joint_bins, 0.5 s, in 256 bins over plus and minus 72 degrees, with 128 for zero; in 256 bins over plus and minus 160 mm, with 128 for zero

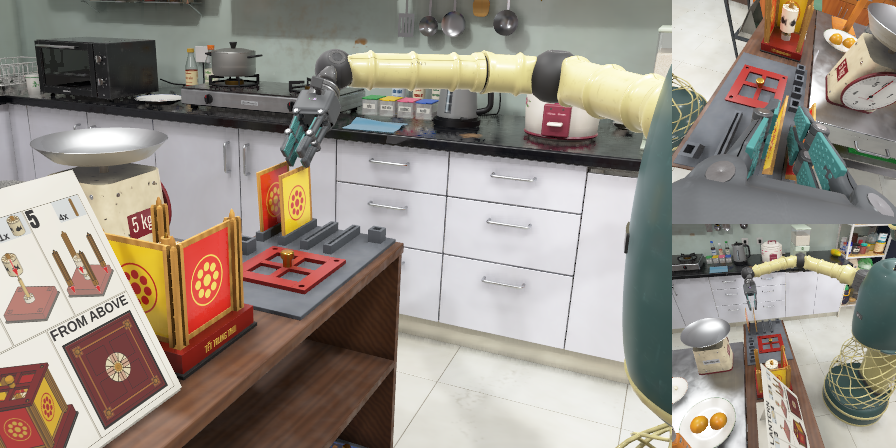R joints 96 56 86 88 139 67 -65, 818 -235 178, 0 78 -63, 100 -3 -4, 22. Torso joints 537. Base. Camera 209 947 468, 38 -87 -31, -91 -41 1

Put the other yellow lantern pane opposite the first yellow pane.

124 127 126 130 127 122 126 50 128 128 128 128
